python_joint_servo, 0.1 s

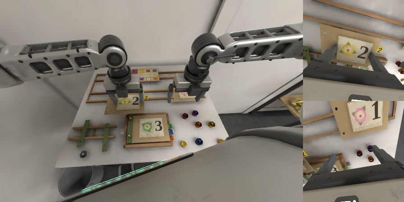R joints 99 65 -106 135 -93 81 -97, 309 -223 862, 0 1 -100, -24 -97 -1, 110. L joints 88 16 -93 104 87 -87 74, 372 0 860, 0 0 -100, -24 -97 0, 97. Torso joints 344. Base. Head -17 55. Camera 109 -21 1206, 55 -17 -82, -29 -96 0
right.servo_j([1.729, 1.142, -1.858, 2.361, -1.626, 1.414, -1.687])
right.gripper.move(0.110)
left.servo_j([1.530, 0.282, -1.620, 1.815, 1.516, -1.524, 1.294])
left.gripper.move(0.097)
torso.move(0.344)
base.move(0.000, 0.000, 0.000)
head.move(-0.297, 0.960)

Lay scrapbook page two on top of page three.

right.servo_j([1.743, 1.286, -1.872, 2.288, -1.624, 1.435, -1.902])
left.servo_j([1.534, 0.163, -1.631, 1.853, 1.518, -1.518, 1.450])
left.gripper.move(0.086)
